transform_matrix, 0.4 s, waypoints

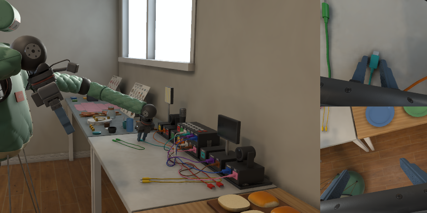R 394 -525 352, 41 8 -91, 20 -98 0, 110. L 715 500 15, -18 38 -91, 91 42 0, 27. Base. Camera 498 -1392 549, 17 97 -17, 99 -17 2
right matrix: 0.888 0.199 0.414 0.394 0.181 -0.980 0.082 -0.525 0.422 0.002 -0.907 0.352; gripper: 0.110
left matrix: -0.377 0.909 -0.178 0.715 0.825 0.416 0.383 0.500 0.422 -0.002 -0.907 0.015; gripper: 0.027
base: 0.000 0.000 0.000

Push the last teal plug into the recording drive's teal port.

right matrix: 0.888 0.196 0.415 0.394 0.180 -0.981 0.078 -0.524 0.423 0.005 -0.906 0.352
left matrix: -0.381 0.907 -0.179 0.715 0.823 0.421 0.381 0.500 0.421 -0.002 -0.907 0.016; gripper: 0.000
